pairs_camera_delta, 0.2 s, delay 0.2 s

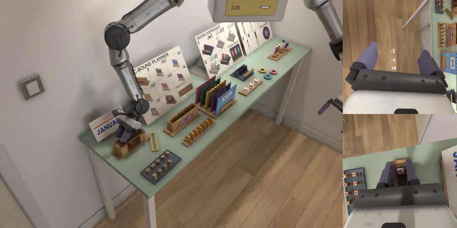R -233 108 1285, -50 87 3, -74 -44 51, 29. L 628 26 1079, -66 72 21, -58 -66 47, 94. Camera 1024, 0 -75 -66

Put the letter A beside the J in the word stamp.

R: position x=+13 y=-12 z=-16 | L: position x=+0 y=+0 z=+0
